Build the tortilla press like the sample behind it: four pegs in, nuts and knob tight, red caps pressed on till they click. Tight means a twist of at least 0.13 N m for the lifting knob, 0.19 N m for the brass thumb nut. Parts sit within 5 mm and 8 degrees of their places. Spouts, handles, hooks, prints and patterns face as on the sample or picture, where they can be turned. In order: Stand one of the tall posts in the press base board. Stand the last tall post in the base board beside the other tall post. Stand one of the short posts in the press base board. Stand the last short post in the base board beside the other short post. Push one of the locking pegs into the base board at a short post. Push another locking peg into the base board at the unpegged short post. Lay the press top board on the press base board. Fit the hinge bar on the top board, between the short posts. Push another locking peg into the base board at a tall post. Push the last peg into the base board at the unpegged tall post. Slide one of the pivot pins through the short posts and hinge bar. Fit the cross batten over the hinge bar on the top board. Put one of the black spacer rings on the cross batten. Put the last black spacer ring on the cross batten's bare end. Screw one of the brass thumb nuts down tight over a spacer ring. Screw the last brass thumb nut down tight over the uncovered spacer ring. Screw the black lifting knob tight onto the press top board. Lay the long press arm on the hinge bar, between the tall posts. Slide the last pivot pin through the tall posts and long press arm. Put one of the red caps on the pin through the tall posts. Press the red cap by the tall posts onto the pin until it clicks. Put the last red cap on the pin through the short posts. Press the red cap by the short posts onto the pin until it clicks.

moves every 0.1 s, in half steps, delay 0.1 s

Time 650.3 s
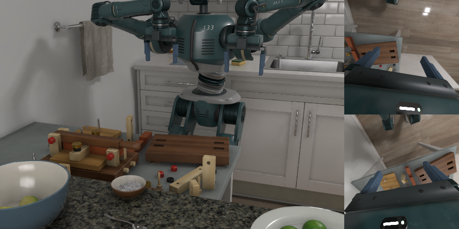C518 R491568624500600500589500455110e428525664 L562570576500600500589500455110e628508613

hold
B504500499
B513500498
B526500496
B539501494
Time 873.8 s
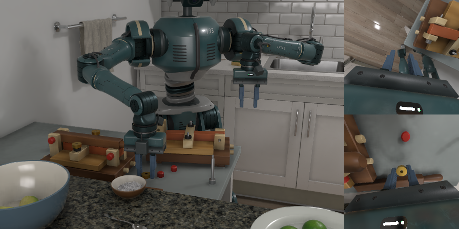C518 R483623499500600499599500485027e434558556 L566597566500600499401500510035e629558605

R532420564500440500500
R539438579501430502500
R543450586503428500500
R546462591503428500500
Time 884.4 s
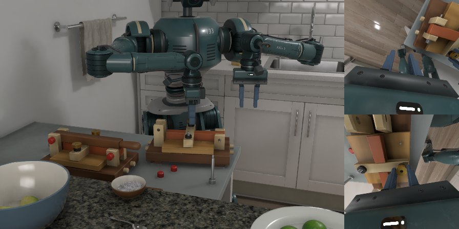C518 R518612567500600500496500600026e444556553 L566597566500600499401500510035e629558605

R500500500500536500493
R500502500500570500504e497496500
R500502500500598500500
R500504500501614502500
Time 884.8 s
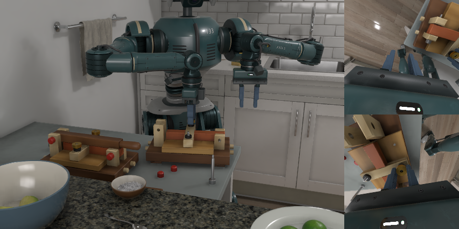C518 R518612567500600500530500595026e444555553 L566597566500600499401500510035e629558605

R501504502501622502500
R501504502500624500500
R501504502500622500500
R498504501501622502500
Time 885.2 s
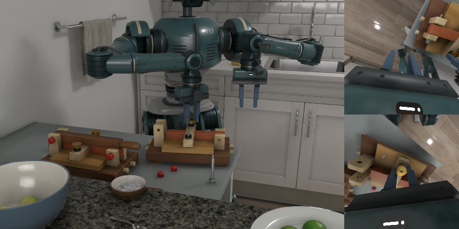C518 R518612567500600500592500538026e444556553 L566597566500600499401500510035e629558605

R500504500501622502500e500504500
R500504500500622500500
R501506502500622500500
R501506502501624502500
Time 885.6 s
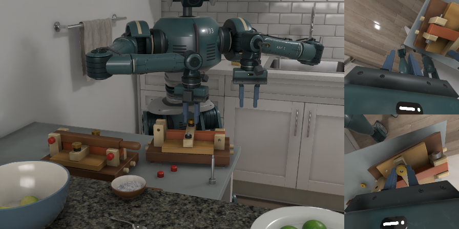C518 R518612567500600500588500453026e444557553 L566597566500600499401500510035e629558605

R501506502501624502500
R500506500501622502500e503502500
R500506500500622500500
R502506499501622502500
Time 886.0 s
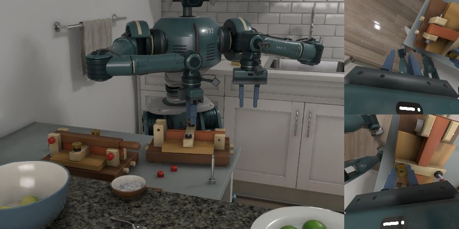C518 R518612567500600500519500402026e444559553 L566597566500600499401500510035e629558605

R502506499501622502500
R502506499501624502500
R502506499500624500500
R500506497498624501500
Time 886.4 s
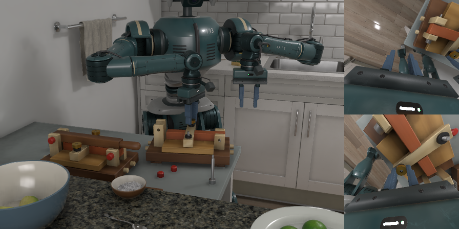C518 R518612567500600500436500423026e444560553 L566597566500600499401500510035e629558605

R500506497500622503500
R500508497501622502500e500504500
R500508497500624500500e501506502
R500508497498624501500e498510501
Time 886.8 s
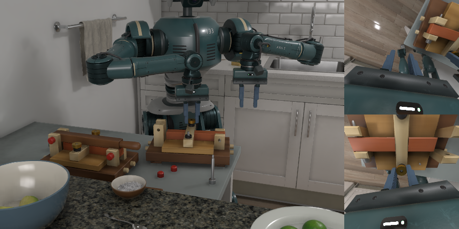C518 R518612567500600500400500501026e444562553 L566597566500600499401500510035e629558605

R499508496498622501500e501510502
R498508497501618502500
R498508497501598502500
R498508497500572503500
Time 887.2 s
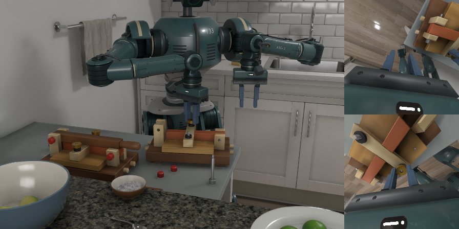C518 R518612567501600500436500576026e444563553 L567597566500600499401500510035e629558605

R498508497500540503500
hold
hold
R498508497500500500500
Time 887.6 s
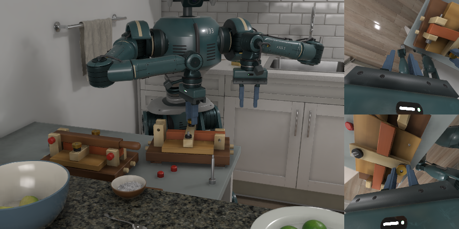C518 R518612567500600500456500590026e444564554 L566597566500600499401500510035e629558605

hold
R498508497500500500510
R499504498
R500502500498494501500
R501496502498464501500
R500498500500432500500
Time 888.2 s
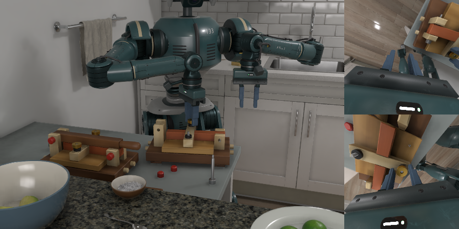C518 R518613567500600500456500590036e444564554 L566597566500600499401500510035e629558605

R499500498502406499500
R499500498500394500500
R499500498499388498500
R500500500499386498500
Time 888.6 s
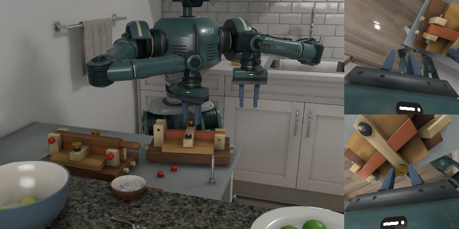C518 R518612567500600500408500538036e444563553 L566597566500600499401500510035e629558605

R500500500500386500500
R500500500500386500500e499488498
R500500500500386500500
R500500500500386500500
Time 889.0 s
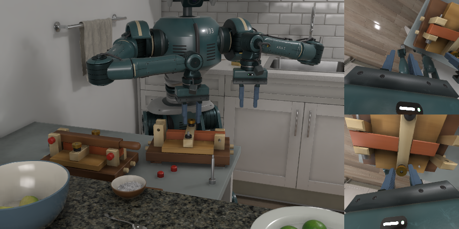C518 R518612567500600500405500468036e444562553 L566597566500600499401500510035e629558605

R500500500502386499500
R500500500502384499500
R500500500499386498500
R500500500499386498500
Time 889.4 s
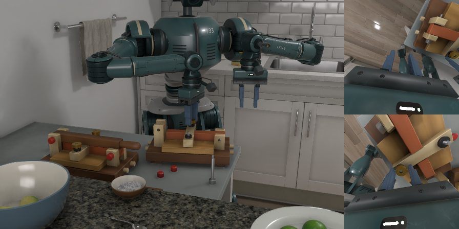C518 R518612567500600500460500408036e444561553 L566597566500600499401500510035e629558605

R500500500500386500500e499490498
R500500500500386500500
R500500500500386500500
R500500500500386500500
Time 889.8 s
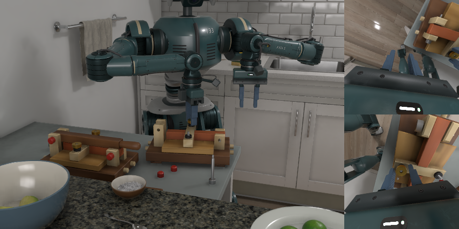C518 R518612567500600500550500413036e444559553 L566597566500600499401500510035e629558605

R500500500502386499500
R500500500502386499500
R500500500500386500500
R500500500500386500500e502490499
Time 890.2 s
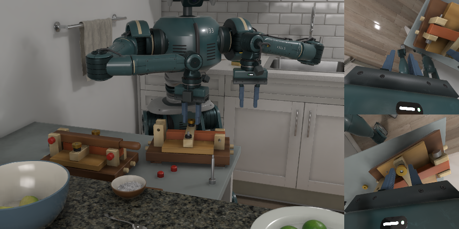C518 R518612567500600500595500468036e444558553 L566597566500600499401500510035e629558605

R500500500500384500500
R500500500499386498500
R500500500499386498500
R500500500500386500500
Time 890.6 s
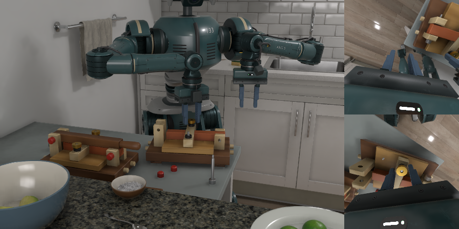C518 R518612567500600500588500548036e444557553 L566597566500600499401500510035e629558605

R500500500500386500500
R500500500500390500500
R500500500500408500500
R500500500500434500500
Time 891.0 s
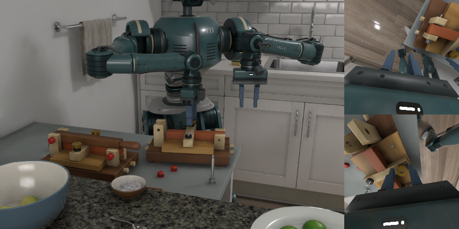C518 R518612567500600500525500597036e444556553 L566597566500600499401500510035e629558605

R500500500500464500500
hold
R500500500500498500500
hold
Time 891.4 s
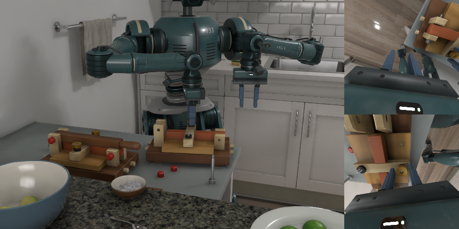C518 R518612567500600500493500600036e444556553 L566597566500600499401500510035e629558605

R500500500500500500495
hold
R500500500500502500495
hold
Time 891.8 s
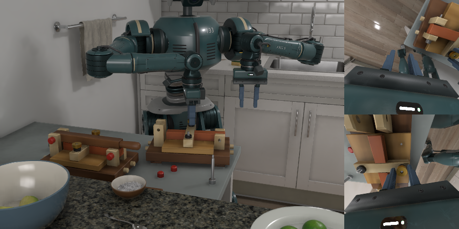C518 R518612567500600500493500600031e444556553 L566597566500600499401500510035e629558605

R502500499500508500495
R502500499500536500500e502492499
R502502499500568500500
R502502499500594500500
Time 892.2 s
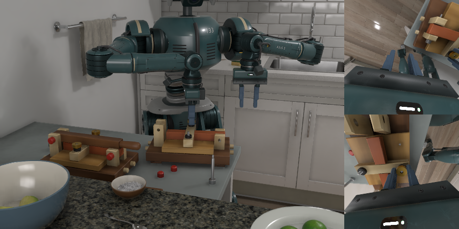C518 R518612567500600500504500600027e444555553 L566597566500600499401500510035e629558605

R500502500500608500500
R502504499500616500505
R500504497500618500500
R500504497500616500500
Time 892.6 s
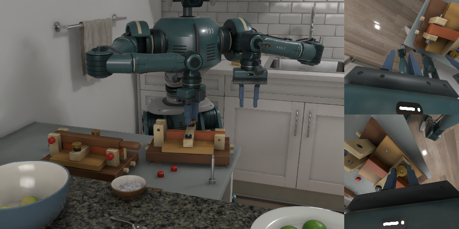C518 R518612567500600500570500571027e444556553 L566597566500600499401500510035e629558605

R500504497501616502500
R499504498501616502500
R499504498501618502500e500500500
R499504498500618503500
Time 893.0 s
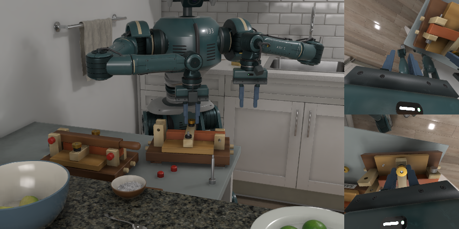C518 R518612567500600500600500495027e444558553 L566597566500600499401500510035e629558605

R499506498500616503500
R499506498500616503500
R499506498501618502500
R499506498501618502500
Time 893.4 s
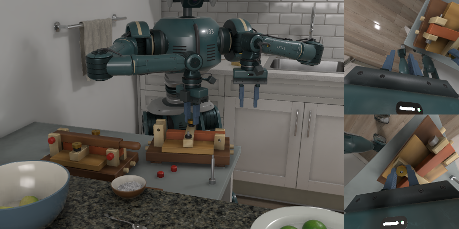C518 R518612567500600500563500422027e444559553 L566597566500600499401500510035e629558605

R499506498501616502500
R497506500501616502500
R497506500501616502500
R497506500501616502500
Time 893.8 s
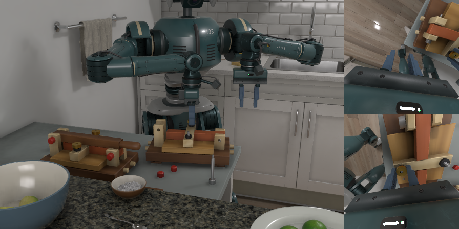C518 R518613567501600500483500401027e444561553 L566597566500600499401500510035e629558605

R497506500501618502500
R497506500501618502500e501504502
R498508501501616502500
R498508501501616502500
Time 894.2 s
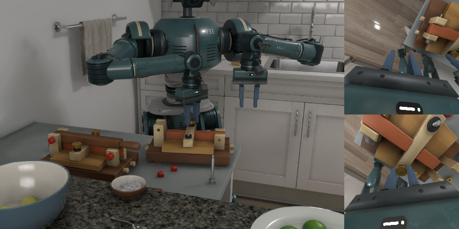C518 R518613567500600500415500447027e444562553 L566597566500600499401500510035e629558605

R498508501501616502500
R498508501501616502500
R498508501501612502500
R498508501503594500500
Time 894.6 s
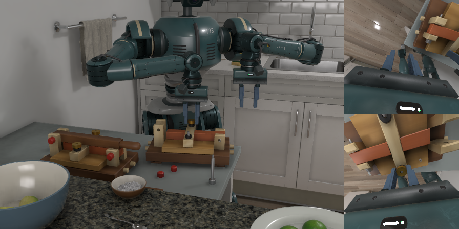C518 R518613567500600499404501528027e444564554 L566597566500600499401500510035e629558605

R500508500503570500500e498506501
R500508500501538502500
hold
hold
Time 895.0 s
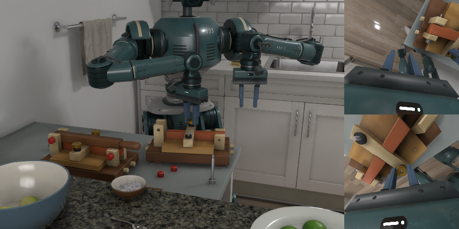C518 R518613567500600500430500572027e444565554 L566597566500600499401500510035e629558605

hold
R500504500500500500510
R500502500500494500508
R500500500500464500500
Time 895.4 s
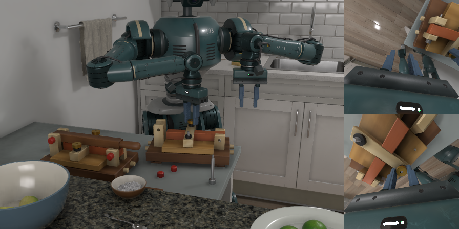C518 R518613567500600500431500572036e444565554 L566597566500600499401500510035e629558605

R500498500500430500500
R500500500500404500500
R500500500500392500500
R500500500500386500500
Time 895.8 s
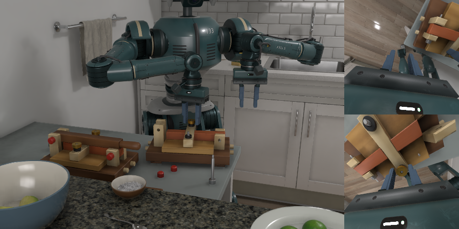C518 R518613567500600500407500536035e444564554 L566597566500600499401500510035e629558605

R500500500500384500500
R498500501500382500500e499486498
R498500501500382500500
R500500500500384500500
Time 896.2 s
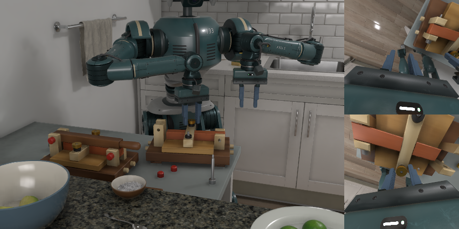C518 R518613567500600500411500455035e444562553 L566597566500600499401500510035e629558605

R500500500502384499500
R500500500502384499500
R500500500499384498500
R500500500499384498500
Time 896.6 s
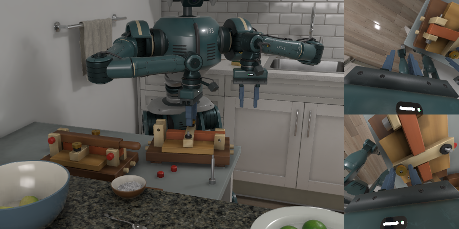C518 R518613567500600500484500401035e444561553 L566597566500600499401500510035e629558605

R500500500500384500500
R500500500500384500500
R502500499500384500500e503486498
R500500500500384500500
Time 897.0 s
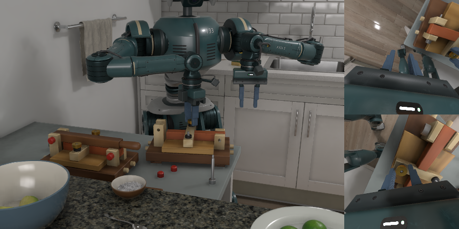C518 R518613567500600500555500416035e444560553 L566597566500600499401500510035e629558605

R500500500502384499500
R500500500502384499500
R500500500500384500500
R500500500500384500500
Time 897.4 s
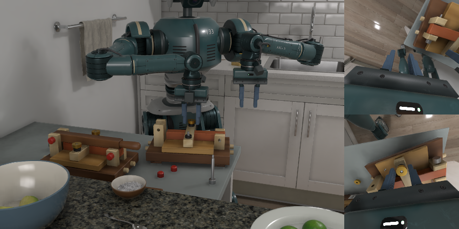C518 R518613567500600500599500485035e444558553 L566597566500600499401500510035e629558605

R500500500500384500500
R500500500499384498500e500490500
R500500500499384498500
R500500500500384500500
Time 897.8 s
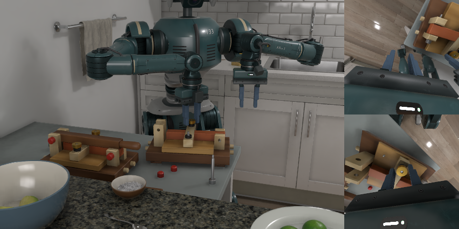C518 R518613567500600500577500564035e444557553 L566597566500600499401500510035e629558605

R500500500500386500500
R500500500500406500500
R500500500500432500500
R500500500500464500500
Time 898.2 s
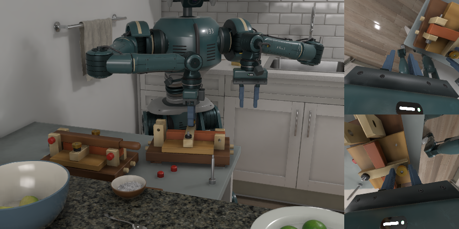C518 R518613567500600500509500600035e444556553 L566597566500600499401500510035e629558605

hold
R500500500500498500500
hold
hold
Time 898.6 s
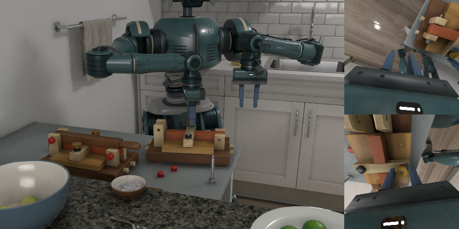C518 R518613567500600500493500600035e444556553 L566597566500600499401500510035e629558605

R500500500500502500495
hold
hold
R500500500500506500495
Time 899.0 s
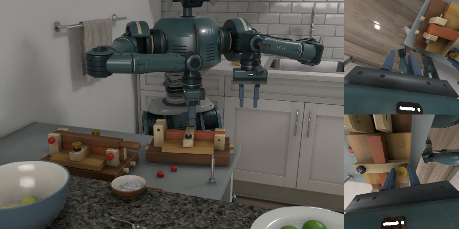C518 R518613567500600500494500600030e444556553 L566597566500600499401500510035e629558605

R500502500500536500500
R500502500500568500495
R500502500500594500500e500498500
R500504500500608500500
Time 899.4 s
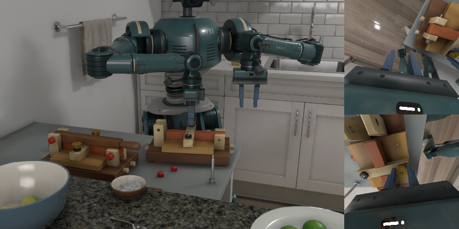C518 R518613567500600500518500598027e444557553 L566597566500600499401500510035e629558605

R500504500501616502500
R500504500501616502500
R500504500500616500500
R500504500500616500500
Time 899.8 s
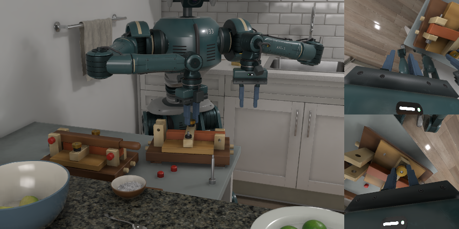C518 R518613567500600500584500555027e444557553 L566597566500600499401500510035e629558605

R499506498501616502500
R499506498501618502500
R499506498501618502500
R499506498500616503500e500504500
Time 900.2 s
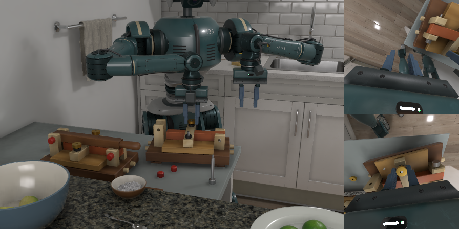C518 R518613567501600500597500474027e444559553 L566597566500600499401500510035e629558605

R499506498500616503500
R499506498501616502500
R497506500501616502500
R497506500501618502500
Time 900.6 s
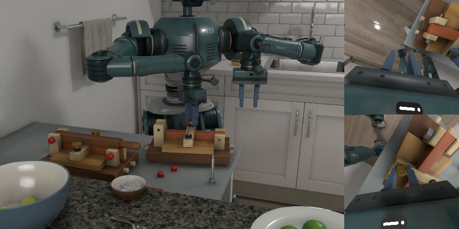C518 R518613567500600500545500411027e444560553 L566597566500600499401500510035e629558605

R497506500501618502500e501508502
R497506500501618502500
R500506500501618502500
R500506500501618502500
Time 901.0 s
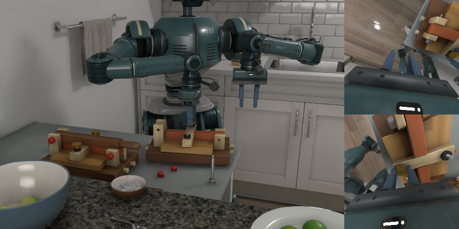C518 R518613567501600500464500407027e444562553 L566597566500600499401500510035e629558605

R499506498501618502505
R499504498501620502505e500504500
R499504498501620502500
R499504498501618502505
